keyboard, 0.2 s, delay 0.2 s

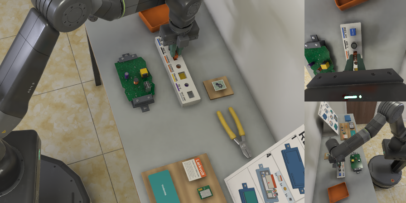R 103 1034 775, -3 100 -1, 95 3 31, 11. Camera 1091, 2 87 50, 100 -3 0

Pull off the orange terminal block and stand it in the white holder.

> d1 f5 x11
